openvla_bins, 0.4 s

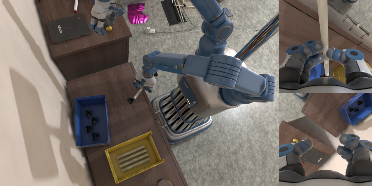R -139 -277 747, -9 54 84, -51 70 -51, 52, tips 0 -38 110, 15 37 111, -15 37 111. L 19 -33 984, -19 51 84, 83 54 -14, 4, tips 0 13 104, 15 -13 108, -15 -13 108. Camera 1000, 8 -38 -92

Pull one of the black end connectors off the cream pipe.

139 141 119 134 120 135 116 128 128 128 128 128 128 128 128 128 132 129 99 89 170 219 0 128 128 128 128 128 128 128 128 128
